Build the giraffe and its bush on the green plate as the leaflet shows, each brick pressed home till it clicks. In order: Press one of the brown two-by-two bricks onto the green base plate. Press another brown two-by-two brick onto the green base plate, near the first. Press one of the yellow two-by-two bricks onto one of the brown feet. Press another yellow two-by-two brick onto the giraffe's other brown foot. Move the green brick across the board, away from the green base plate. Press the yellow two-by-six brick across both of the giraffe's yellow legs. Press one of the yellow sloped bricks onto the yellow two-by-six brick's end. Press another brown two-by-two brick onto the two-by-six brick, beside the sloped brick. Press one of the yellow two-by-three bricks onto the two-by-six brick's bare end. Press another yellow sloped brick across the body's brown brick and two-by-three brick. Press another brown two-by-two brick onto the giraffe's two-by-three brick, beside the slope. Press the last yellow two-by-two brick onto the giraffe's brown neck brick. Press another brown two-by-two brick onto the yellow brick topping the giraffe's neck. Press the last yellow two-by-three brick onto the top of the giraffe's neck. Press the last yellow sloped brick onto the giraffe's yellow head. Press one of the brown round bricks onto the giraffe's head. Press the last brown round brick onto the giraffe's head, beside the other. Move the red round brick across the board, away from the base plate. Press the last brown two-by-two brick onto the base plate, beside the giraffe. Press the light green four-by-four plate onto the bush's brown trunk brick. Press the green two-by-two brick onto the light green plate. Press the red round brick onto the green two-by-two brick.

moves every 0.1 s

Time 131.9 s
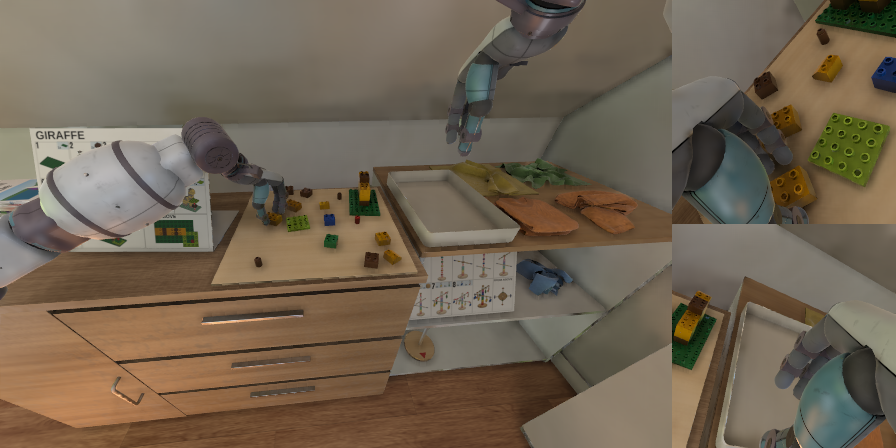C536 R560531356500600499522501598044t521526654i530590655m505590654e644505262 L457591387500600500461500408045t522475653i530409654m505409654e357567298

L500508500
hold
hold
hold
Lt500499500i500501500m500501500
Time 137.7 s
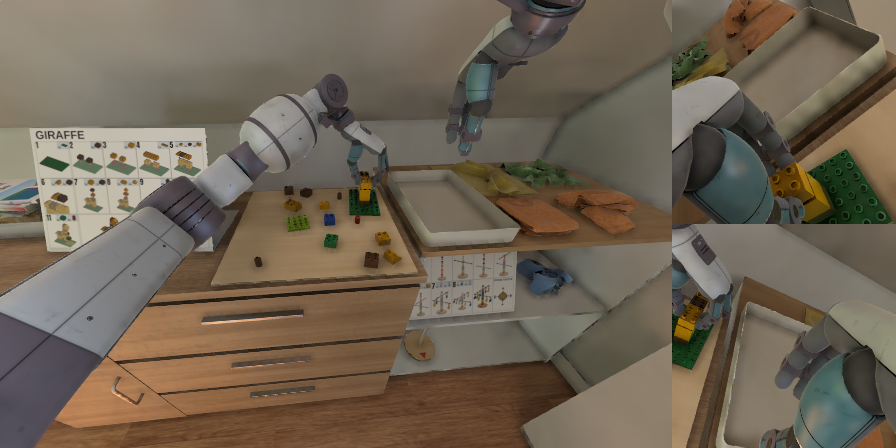C536 R560531356500600499522501598044t521526654i530590655m505590654e643505262 L527575410501600502400501506025t521466652i530420654m506420654e430560338

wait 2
L499502500
L498502500
L499503500
hold
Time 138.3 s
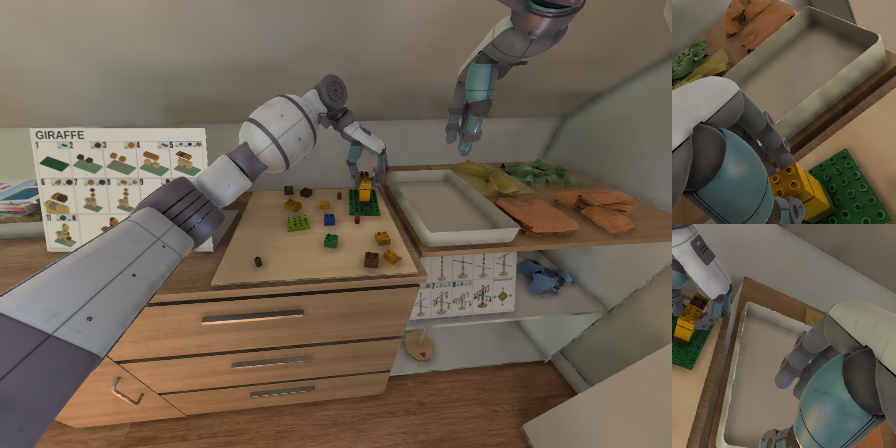C536 R560531356500600499522501598044t521526654i530590655m505590654e643505262 L526575410501600502400501506025t521466653i530420654m506420654e430561338

L501505500499500500500t504472491i499518494
L501507500
L500509500
L500511500
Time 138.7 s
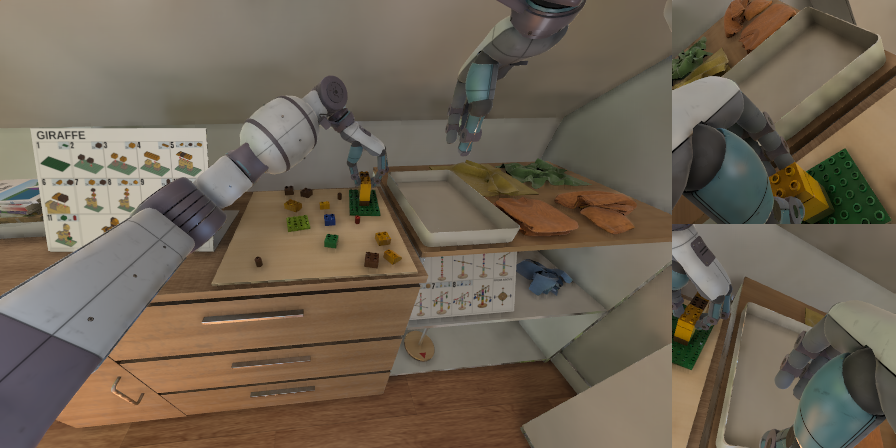C536 R560531356500600499522501598044t521526654i530590655m505590654e644505262 L527576410501600502400501506025t521466653i529420654m506420654e430561338

L500513501
L500513501
L500515501
L500516501
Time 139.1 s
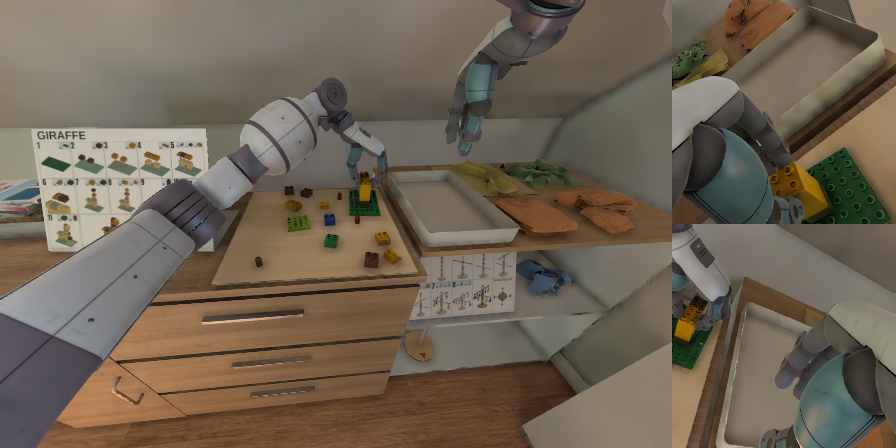C536 R560530356500600499522501598044t521526654i530590655m505590654e644505262 L527577411501600502400501506025t521466652i529420654m506420654e430562339

L500517501
L500502502500500500500
L500502501
hold
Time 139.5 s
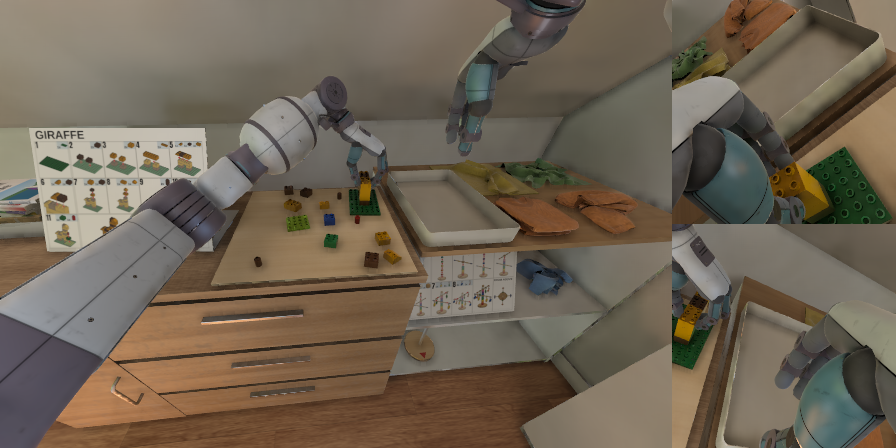C536 R560531356500600499522501598044t521526654i530590655m505590654e643505262 L527576410501600502400501506025t522466653i529420654m506420654e430561338

L500503500
hold
Lt502472491
Rt500499500m500501500 L500503500499500500500t501483495i500511497m500506498
L500502500t500497500i500502500m500501500
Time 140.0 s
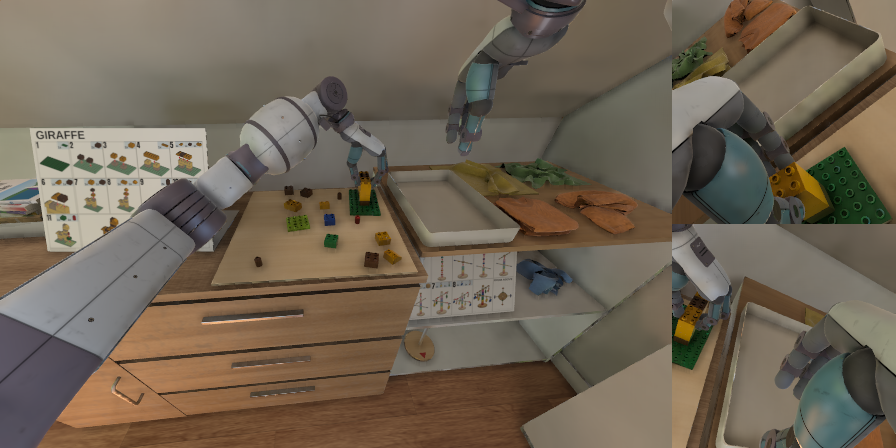C536 R560531356500600499522501598044t521526654i530590655m505590654e643505262 L527576410501600502400501506025t521466653i529420654m505420654e430561338

Lt500501500i500499500m500499500
L500501500
Lt501500500i500499500m500499500
L500500500t501500500i500499500m500499500
R497503503500497500500 L500497500t500503500i500496500m500496500
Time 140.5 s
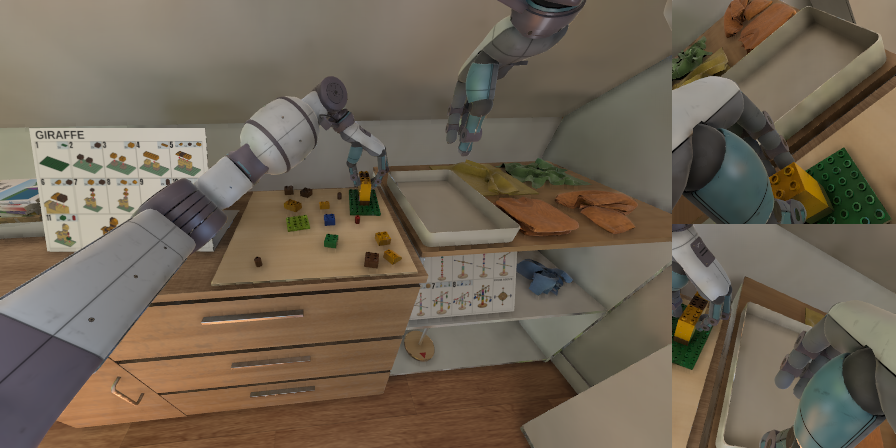C536 R560531356500600499521501598045t521525654i530590655m505591654e643505262 L527576410501600501400501506030t522469653i529417654m505418654e430561338

R488510509500490500500 L500491500t500508500i500491500m500490500
R481516515500484500500 L496484498500499500500m500492500
R478519518500481500500 L485478495500497500500t500504500i500495500
R478518519500481500500 L471475490500494500500
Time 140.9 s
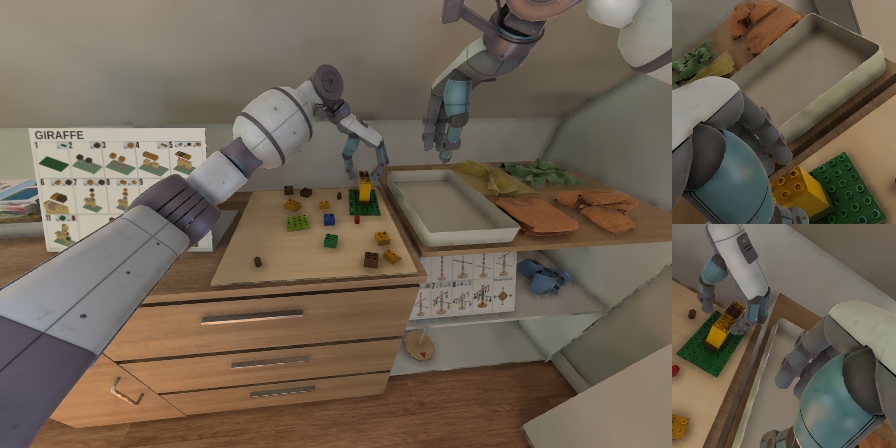C536 R552537362501600499498501600045t521525654i530590655m505591654e641509266 L522569409501600502400501503046t521475653i529409654m505409654e428559338

R477518518500481500500e493512514 L460476485500491500500
R477518518501481501500e492512514 L454479482499489500500e451499488
R477518517501481501500 L452480481499489500500e450497486
R478518518500481501500 L452480482499489500500
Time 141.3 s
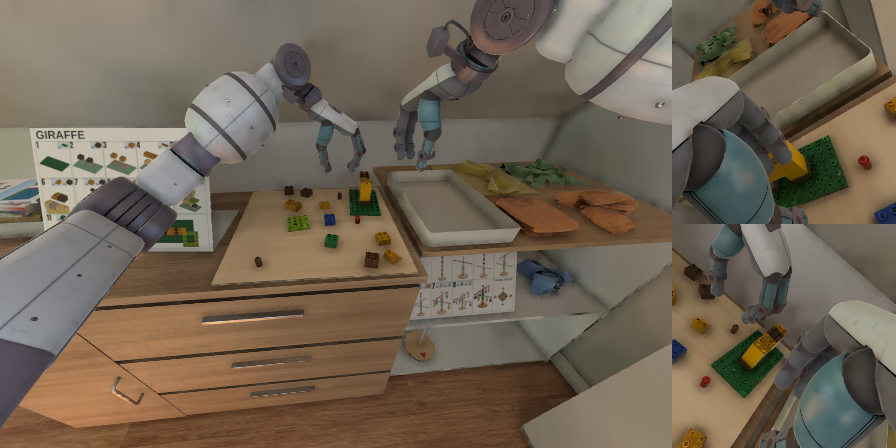C536 R543544370501600499471501596045t521525654i530590655m505591654e638514273 L504560402501600502401501488045t522475653i529409654m505409654e409559334

R478519518500481500500 L453482481499490500500
R479518518500481500500 L452481482499490500500
R478518518500481501500 L452481482498489500500
R478517518501481501500 L452481481498489500500e458492478
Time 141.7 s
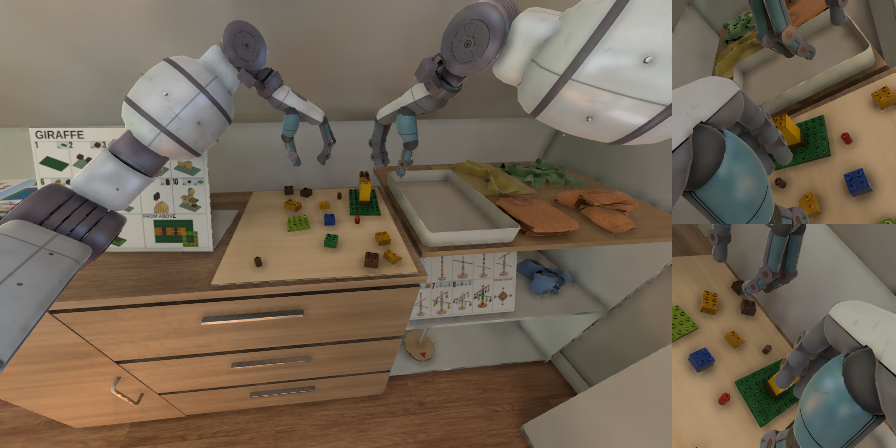C536 R534552377501600499446501584045t521525654i530590655m505591654e632521281 L483552394501600501404501472045t522475653i529409654m505409654e390558326

R478519518501481501500 L452482481499489500500
R478518518500481501500 L452481481499489500500
R478518518500481500500e479515520 L452482481499489500500
R478518518500481500500e476513521 L452482482499489501500
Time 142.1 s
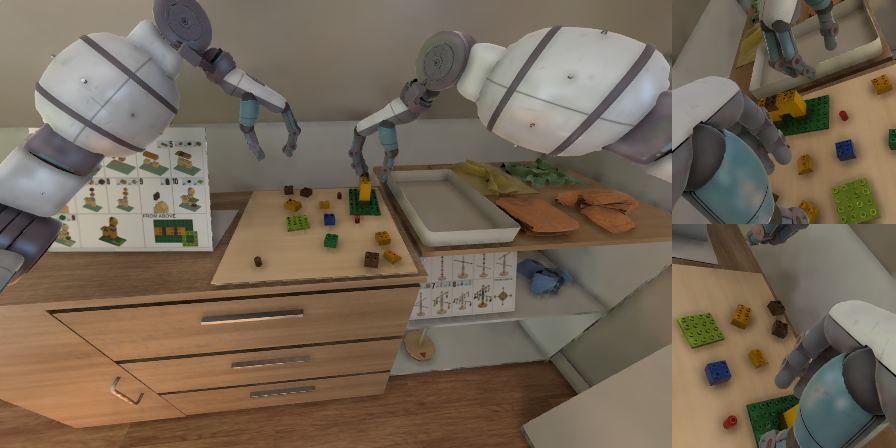C536 R524559385501600500424501565045t521525654i530590655m505591654e624528290 L463544386501600501410501457045t522475653i529409654m505409654e373554316

R478518518500482500500e474516521 L452482482499489501500
R478517518500482500500e472516520 L453480482499490500500
R478518517500481500500e469515521 L452482481499490500500
R478519517500481500500e467514521 L452482481499489500500
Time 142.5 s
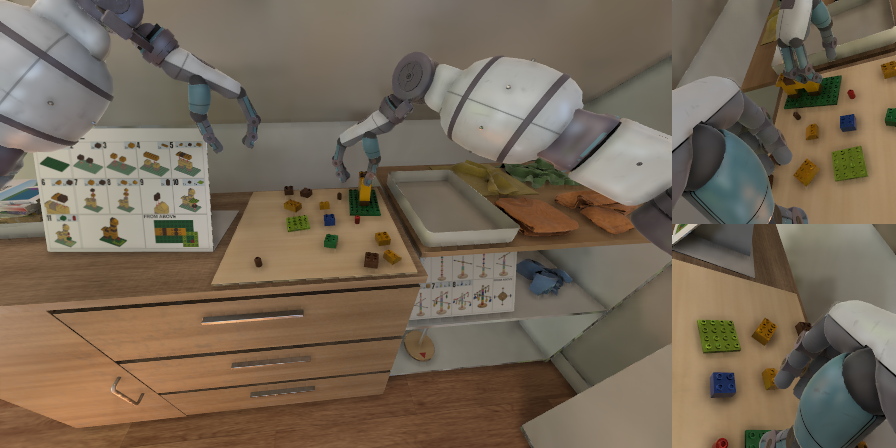C536 R515567393501600500409501542045t521525654i530590655m505591654e612535299 L442536378500600501417501444045t522475653i529409654m505409654e358550304

R478520518500481500500 L452483481499489500500
R478517519501481500500 L452481482499489500500
R478517518500481500500 L452481482499489500500e474486465
R478518517500481500500 L453481481499489500500
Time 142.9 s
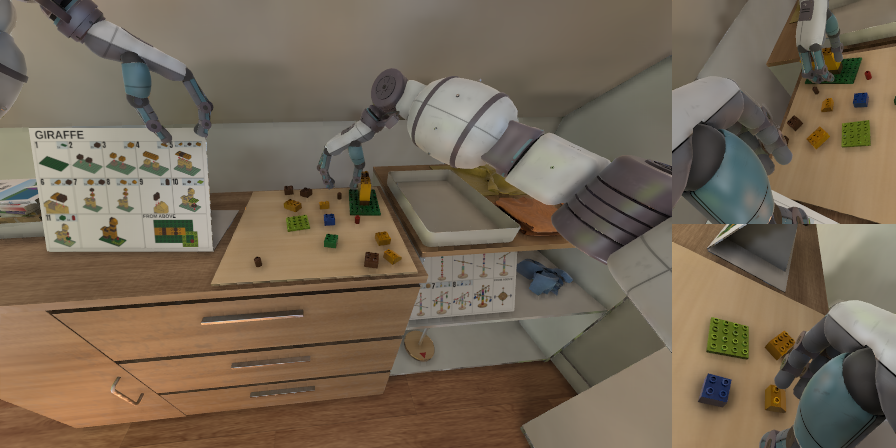C536 R506575400500600500401500515045t521525654i530590655m505591654e596541308 L422529371501600500428500431045t522475653i529409654m505409654e347546290

R478518518500482500500 L453482481499490500500
R479520518500482500500 L456484483500490500500
R479519518501482499500 L462486486500491500500
R483516514501485499500 L472489489499494501500
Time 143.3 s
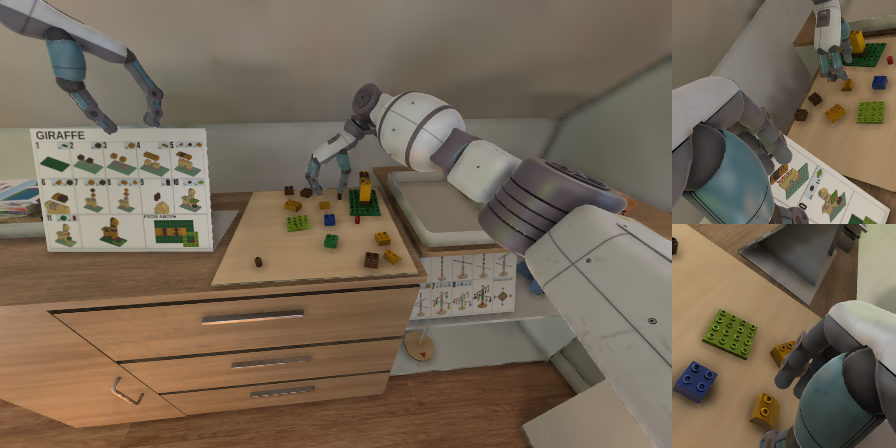C536 R497583408499600500401499488045t521525654i530590655m505591654e573543315 L405522364501600500438500422045t522475653i529409654m505409654e338541276

R491508507 L485494494499497501500
R498502502
hold
hold
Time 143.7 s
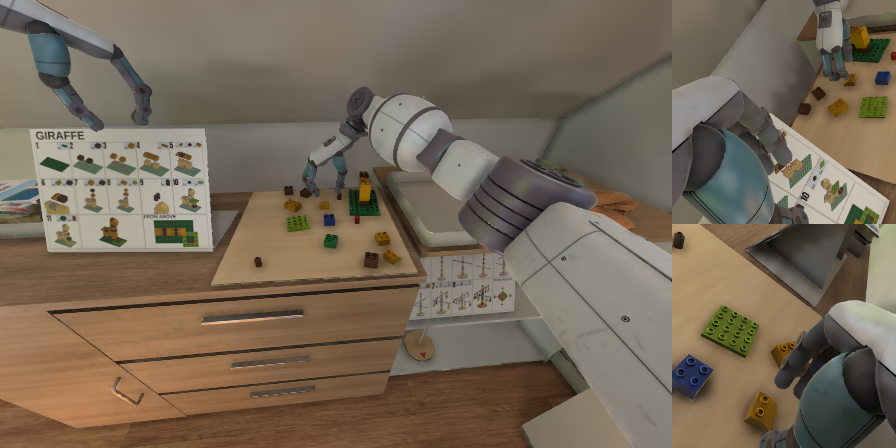C536 R496584409500600500401500485045t521525654i530590655m505591654e565543317 L402521363501600499439499421045t522475653i529409654m505409654e337541274

R500500501
R499501500
R496505496500499500500
R494511492
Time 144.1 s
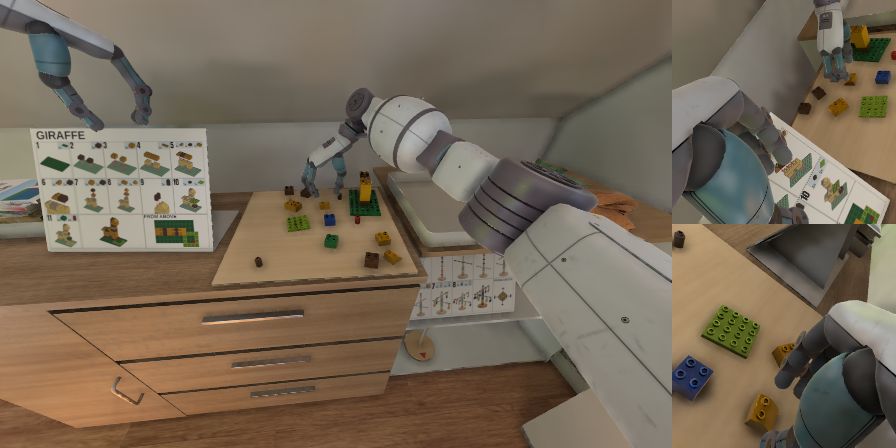C536 R495586408500600500401500484045t521525654i530590655m505591654e566544317 L403521363500600499439499421045t522475653i529409654m505409654e338541275

R494516492500499500500
R496518495e506508499
R498517498
R500514499
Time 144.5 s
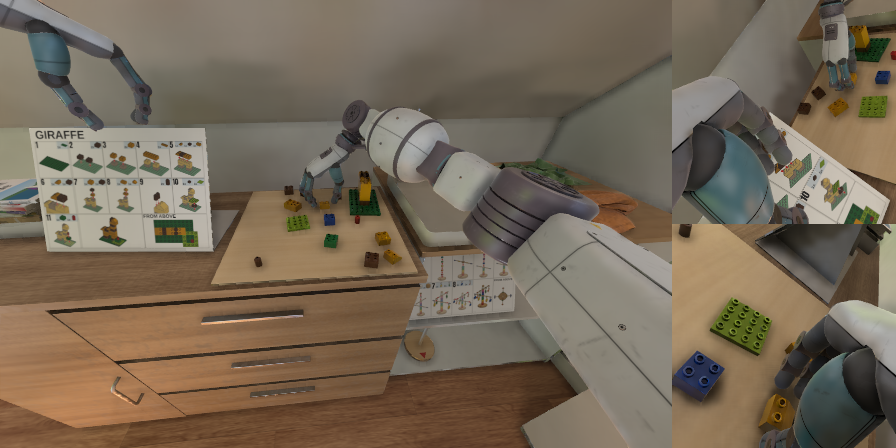C536 R494592406500600500401500484045t521525654i530590655m505591654e568547316 L403521363500600499439499421045t522475653i529409654m505409654e338541275

R500509500
hold
hold
Rt500502500i500499500m500499500
Rt500506500i500495500m500496500
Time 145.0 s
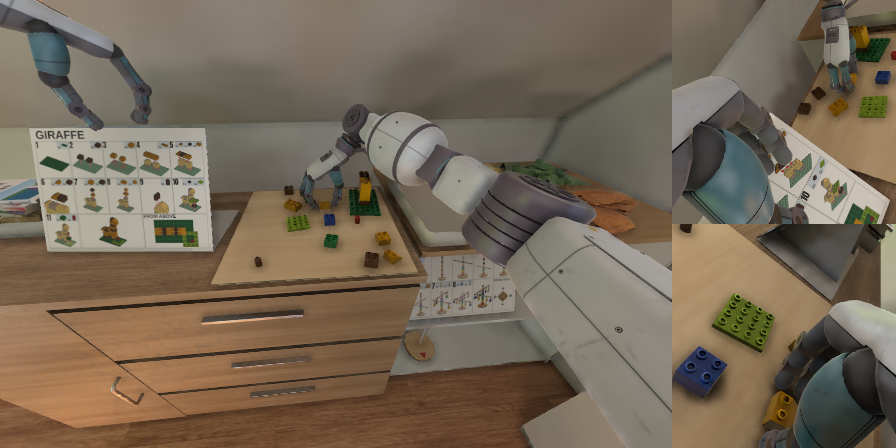C536 R493594406500600500401500484044t521526654i530590655m505590654e568548316 L403521363500600499439499421045t522475653i529409654m505409654e338541275

hold
Rt500505500i500495500m500496500
Rt500505500i500495500m500495500
Rt500505500i500495500
